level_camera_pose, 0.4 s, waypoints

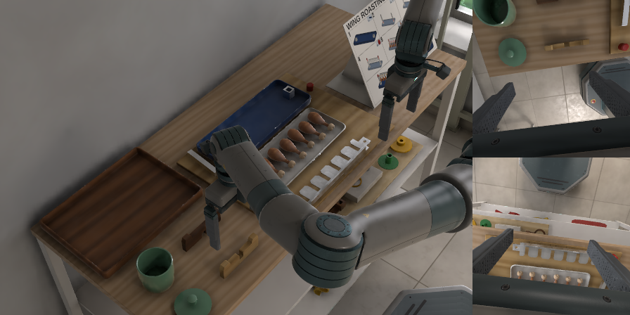R 383 1144 1221, 0 100 0, -65 0 -76, 128. L -38 1173 914, 0 100 0, 65 0 76, 128. Base. Camera 1415, -2 72 69, 100 3 0
R596786555500600500435500424128 L491793479500600500565500576128 B500500500

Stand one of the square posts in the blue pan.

B508601499
